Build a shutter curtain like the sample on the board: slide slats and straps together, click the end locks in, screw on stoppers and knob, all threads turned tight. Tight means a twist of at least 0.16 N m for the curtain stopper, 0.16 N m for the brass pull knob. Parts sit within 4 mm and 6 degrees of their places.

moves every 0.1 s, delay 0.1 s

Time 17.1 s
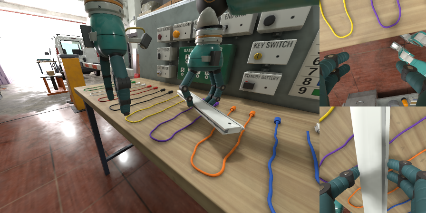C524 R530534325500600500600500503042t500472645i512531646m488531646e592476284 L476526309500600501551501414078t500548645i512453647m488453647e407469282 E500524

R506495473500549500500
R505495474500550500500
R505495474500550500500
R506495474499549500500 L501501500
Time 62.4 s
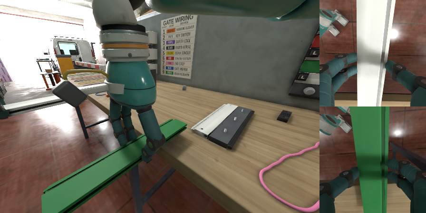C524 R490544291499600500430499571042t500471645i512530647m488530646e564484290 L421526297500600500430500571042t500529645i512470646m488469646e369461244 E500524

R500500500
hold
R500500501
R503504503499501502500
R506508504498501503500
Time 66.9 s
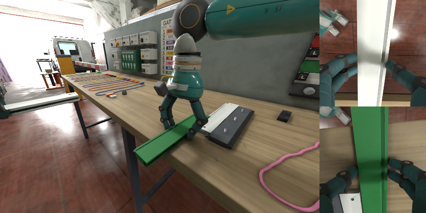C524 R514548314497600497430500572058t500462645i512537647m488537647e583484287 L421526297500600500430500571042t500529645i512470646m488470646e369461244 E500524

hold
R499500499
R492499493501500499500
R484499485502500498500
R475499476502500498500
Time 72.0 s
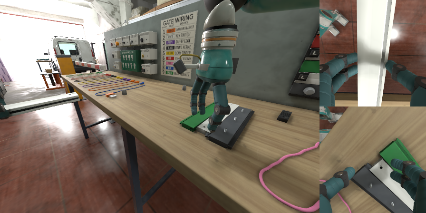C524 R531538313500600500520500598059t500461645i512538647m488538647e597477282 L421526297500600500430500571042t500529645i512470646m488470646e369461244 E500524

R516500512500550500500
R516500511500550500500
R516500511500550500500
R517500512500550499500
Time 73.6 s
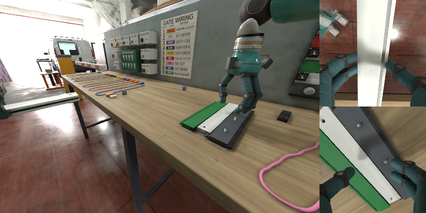C524 R559538333500600500499500400059t500461645i512538647m488538647e606479277 L421526297500600500430500571042t500529645i512470646m488470646e369461244 E500524

R516500512500550500500
R516500512500549500500
R516501511500549499500
R516500511500550499500
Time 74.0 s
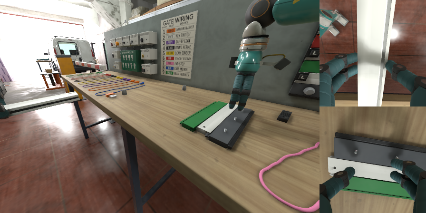C524 R567538339500600499424500435059t500461645i512538647m488538647e606479277 L421526297500600500430500571042t500530645i512470646m488470646e369461244 E500524

R516500511500550499500
R516500511500549500500
R516500512500550500500
R517500512500550499500
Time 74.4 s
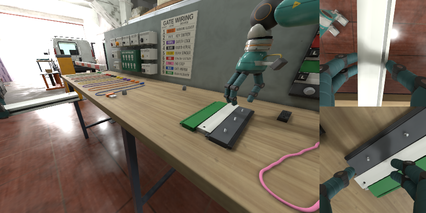C524 R573538344500600499400500496059t500461645i512538647m488538647e605480277 L421526297500600500430500571042t500530645i512470646m488470646e369461244 E500524

R516500511500549499500
R514501510500547500500
R513501509500542500500
R509503507500529499500
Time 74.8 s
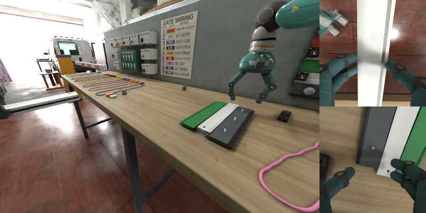C524 R580538348499600499421500562059t500461645i512538647m488538647e603480278 L421526297500600500430500571042t500530645i512470646m488470646e369461244 E500524

R505506504500515499500
R502505501500506500500
R501502500
hold
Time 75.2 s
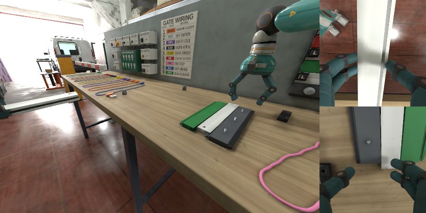C524 R581540349500600499431500572059t500461645i512538647m488538647e602481279 L421526297500600500430500571042t500530645i512470646m488470646e369461244 E500524

hold
R505503506
R511505511501500499500
R515506514
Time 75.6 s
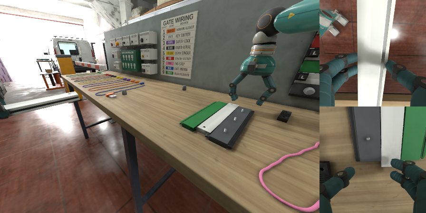C524 R585541352501600500431500572059t500461645i512538647m488538647e600481280 L421526297500600500430500571042t500530645i512470646m488470646e369461244 E500524

R515506514
R510509510
R505513505
R501513501
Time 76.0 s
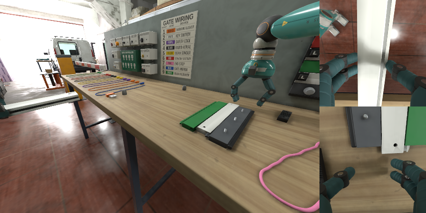C524 R588545356500600500431500572059t500461645i512538647m488538647e595482282 L421526297500600500430500571042t500530645i512470646m488470646e369461244 E500524

R498510498
R495505496
R494501494
R493500493
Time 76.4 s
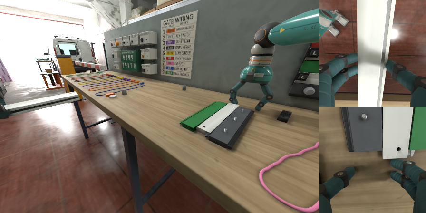C524 R586548355501600500431500572059t500461645i512538647m488538647e597484281 L421526297500600500430500571042t500530645i512470646m488470646e369461244 E500524

R494500493
R497500496
hold
hold
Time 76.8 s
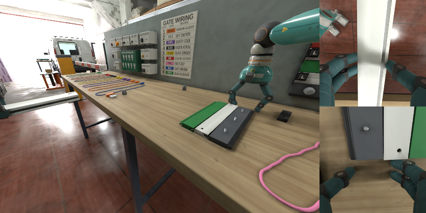C524 R585548353501600500431500572059t500461645i512538647m488538647e599484280 L421526297500600500430500571042t500530645i512470646m488470646e369461244 E500524

hold
R501492502 L510502500
R503484504 L523506500
R505475504 L535509500
R504470502 L544512500
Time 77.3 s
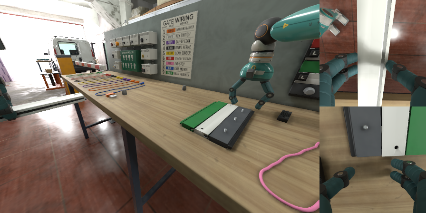C524 R586542354501600500431500572059t500461645i512538647m488538647e599481281 L430529298500600500430500571042t500530645i512470646m488470646e372464251 E500524

R502466501 L549513500500501500500
R501469499 L550513500
R500476498 L550513500e532513535
R500484499 L550513500
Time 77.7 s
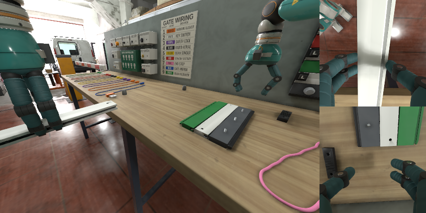C524 R586529354501600501431500572059t500461645i512538647m488538647e599474281 L449534298500600500430500572042t500530645i512470646m488470646e385471267 E500524

R500492500 L551513500
L550513500
L548513500
L543512499
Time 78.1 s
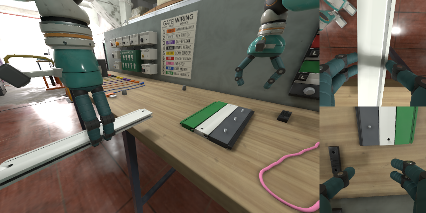C524 R586526354501600500431500572059t500461645i512538647m488538647e599473281 L471540298500600500430499572042t500530645i512470646m488470646e402478280 E500524

L533508499
L521505500500501500500
L510503500
hold
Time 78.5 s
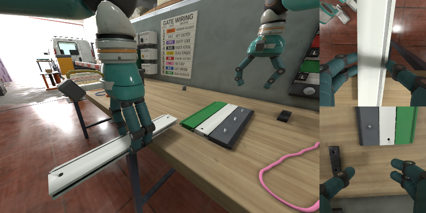C524 R586526354501600500431500572059t500461645i512538647m488538647e599473281 L484544298499600500431499572042t500530645i512470646m488470646e412481284 E500524

L500500500500500499500
hold
L499500501
L498503505499500502500
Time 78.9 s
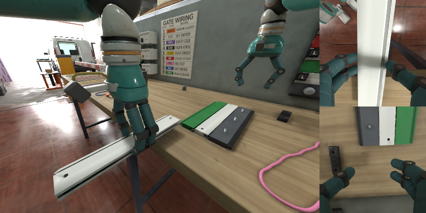C524 R586526354501600500431500572059t500461645i512538647m488538647e599474281 L484544298500600500431500572042t500530645i512470646m488470646e411481284 E500524

L497508509498499504500
L499509508498499503500
L502508506
L504505506
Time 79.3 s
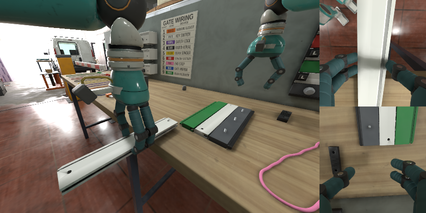C524 R586527354501600500431500572059t500461645i512538647m488538647e599474281 L484548302496600498430499572042t500530645i512470646m488470646e414482285 E500524

L506502506
hold
L501500501
L500500500
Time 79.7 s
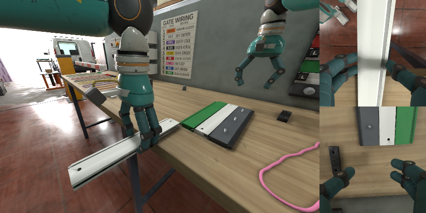C524 R586526354501600500431500572059t500461645i512538647m488538647e599474281 L485548303496600498430499572042t500530645i512470646m488470646e416483285 E500524

hold
hold
L503500502
L505500504
L507500507499500501500
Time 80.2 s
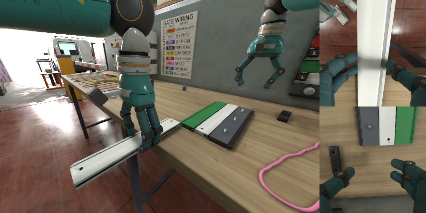C524 R586526354501600500431500572059t500461645i512538647m488538647e599473281 L486548304496600498430499572042t500530645i512470646m488470646e417483286 E500524

L509500508
L510499509
L510499509
L506500506
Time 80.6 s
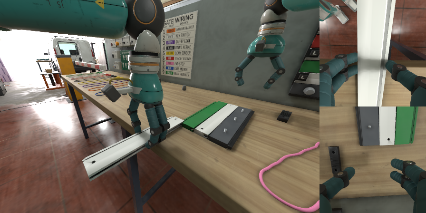C524 R586527354501600500431500572059t500461645i512538647m488538647e599473281 L490548308495600497430499572042t500530645i512470646m488470646e423483287 E500524

L502500502
hold
hold
L506500506500501499500
L513501513500501498500
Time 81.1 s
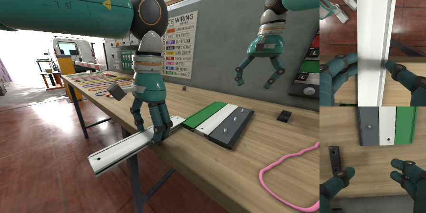C524 R586526354501600500431500572059t500461645i512538647m488538647e599474281 L491548309495600497430499572042t500530645i512470646m488470646e424483288 E500524

L518501517
L519501518
L520501518
L519501517
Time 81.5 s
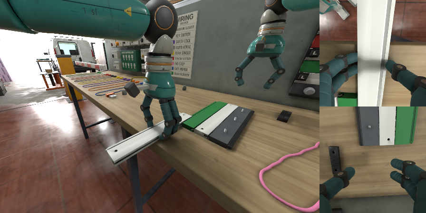C524 R586527354501600500431500572059t500461645i512538647m488538647e599473281 L499549316497600497431500572042t500530645i512470646m488470646e434483289 E500524

L516501515
L513501512
L507501507
L502501502500500499500
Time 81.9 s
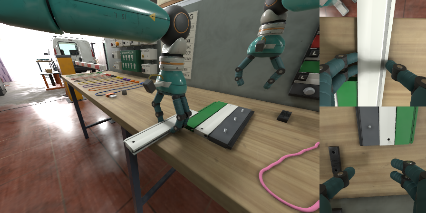C524 R586527354501600500431500572059t500461645i512538647m488538647e599474281 L505549323497600497431500572042t500530645i512470646m488470646e442483289 E500524

hold
L500501500
Lt500480494i500516496m500516496
L500500500t500493499i500506499m500505499
L500499500t500501500i500499500m500499500
Lt500502500i500498500m500498500
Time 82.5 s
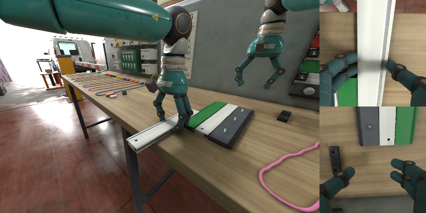C524 R586527354501600500431500572059t500461645i512538647m488538647e599474281 L506549323497600497431500572044t500530646i512470646m488469646e442483289 E500524

L500499500t500503500i500497500m500497500
Lt500504500i500496500m500496500
Lt500507499i500494500m500494500
Lt500506500m500496501
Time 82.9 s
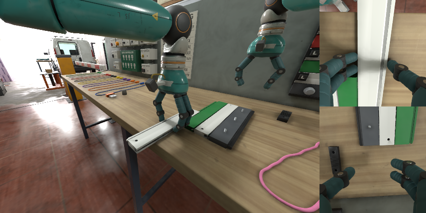C524 R586526354501600500431500572059t500461645i512538647m488538647e599473281 L506548323497600497431500572051t500534646i512466646m488466646e442483289 E500524

hold
hold
L498500499
L491499492501500499500
